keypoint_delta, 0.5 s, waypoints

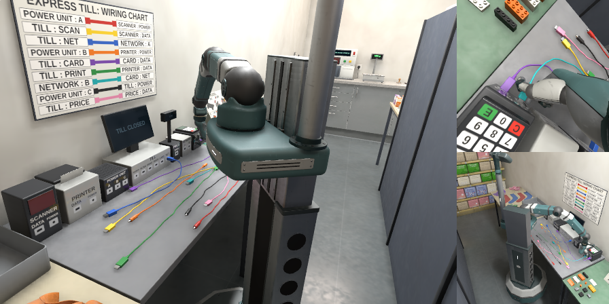R -148 499 1409, -53 81 27, 71 59 -39, 0, tips 61 62 102, 21 45 119, 5 37 70. Base. Camera 1343, 2 36 93, 100 -5 0

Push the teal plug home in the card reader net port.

R525503487499497504498497504t500500500i500500500m500501500 B500500500
